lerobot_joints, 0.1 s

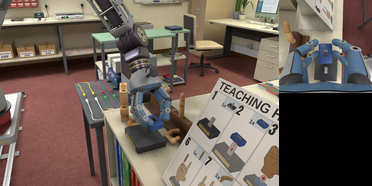R joints 15 32 116 116 -37 35, 783 -270 118, 5 -58 -81, -100 -9 -1, 34, tips 18 -25 146, 18 25 147, -18 26 147, -18 -26 147. Torso joints 375. Camera 529 -791 460, 34 85 -41, 93 -37 -1
{"j1.pos": 14.7, "j2.pos": 31.8, "j3.pos": 116.1, "j4.pos": 115.7, "j5.pos": -37.4, "j6.pos": 35.2, "grip.pos": 27, "thumb_x.pos": 18.4, "thumb_y.pos": -25.1, "thumb_z.pos": 146.5, "index_x.pos": 18.4, "index_y.pos": 24.6, "index_z.pos": 146.6, "middle_x.pos": -18.4, "middle_y.pos": 26.2, "middle_z.pos": 146.6, "ring_x.pos": -18.4, "ring_y.pos": -26.3, "ring_z.pos": 146.8, "t1.pos": 374.8}

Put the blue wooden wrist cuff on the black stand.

{"j1.pos": 10.5, "j2.pos": 31.1, "j3.pos": 116.0, "j4.pos": 121.2, "j5.pos": -41.4, "j6.pos": 36.4, "grip.pos": 27, "thumb_x.pos": 18.4, "thumb_y.pos": -24.9, "thumb_z.pos": 146.1, "index_x.pos": 18.4, "index_y.pos": 24.9, "index_z.pos": 146.6, "middle_x.pos": -18.4, "middle_y.pos": 20.5, "middle_z.pos": 145.3, "ring_x.pos": -18.4, "ring_y.pos": -21.1, "ring_z.pos": 145.8, "t1.pos": 374.7}
